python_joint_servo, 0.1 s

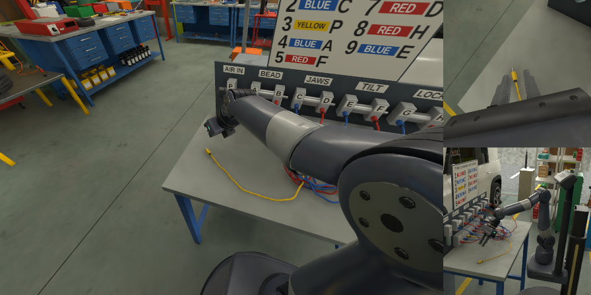R joints -37 16 88 10 43 -19, 452 336 127, 37 43 -82, 77 -64 1, 27. Torso joints 325. Base. Camera 17 178 531, 66 20 -73, 29 -96 0
arm.servo_j([-0.654, 0.277, 1.530, 0.182, 0.750, -0.326])
arm.gripper.move(0.027)
torso.move(0.325)
base.move(0.000, 0.000, 0.000)

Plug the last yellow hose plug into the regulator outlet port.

arm.servo_j([-0.685, 0.332, 1.574, 0.183, 0.645, -0.312])
